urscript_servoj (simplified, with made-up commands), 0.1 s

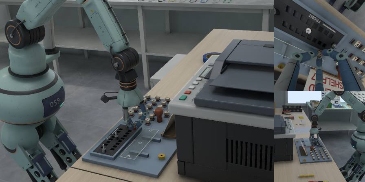R joints 10 38 104 5 30 -103, 467 -79 66, 0 2 -100, 1 100 2, 16, tips 0 -14 146, 14 8 146, -15 8 147. Torso joints 272. Base. Camera 1126 -1231 811, -44 80 -42, 89 44 -9
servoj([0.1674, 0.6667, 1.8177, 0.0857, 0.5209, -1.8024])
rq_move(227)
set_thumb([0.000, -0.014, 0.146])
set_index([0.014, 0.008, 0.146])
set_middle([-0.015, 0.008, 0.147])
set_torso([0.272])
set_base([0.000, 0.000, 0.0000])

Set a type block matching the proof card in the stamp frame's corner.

servoj([0.1624, 0.6488, 1.8895, 0.0940, 0.4770, -1.8119])
rq_move(254)
set_thumb([0.000, -0.008, 0.143])
set_index([0.005, 0.005, 0.142])
set_middle([-0.006, 0.004, 0.142])
set_base([0.000, 0.000, -0.0001])
